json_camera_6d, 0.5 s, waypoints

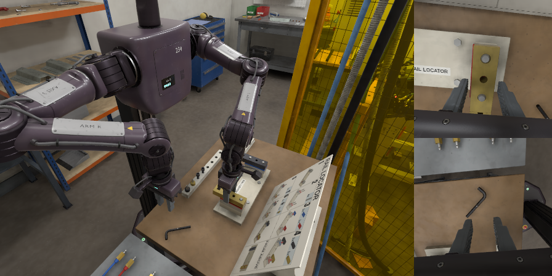R -133 213 731, 1 79 62, -85 -32 42, 32. L 85 211 851, 1 79 61, -52 52 -67, 46. Base. Camera 772, 0 -79 -61
{"right": {"position": [-0.133, 0.213, 0.731], "rotation": [-0.529, 0.526, -0.666, -0.848, -0.321, 0.421], "gripper": 0.032}, "left": {"position": [0.085, 0.211, 0.851], "rotation": [0.852, 0.313, -0.420, -0.524, 0.521, -0.674], "gripper": 0.046}, "base": [0.000, 0.000, 0.000]}

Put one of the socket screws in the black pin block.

{"right": {"position": [-0.132, 0.213, 0.731], "rotation": [-0.529, 0.526, -0.666, -0.848, -0.321, 0.421], "gripper": 0.032}, "left": {"position": [0.075, 0.174, 0.841], "rotation": [0.773, 0.380, -0.508, -0.634, 0.472, -0.613], "gripper": 0.046}, "base": [0.000, 0.000, 0.000]}
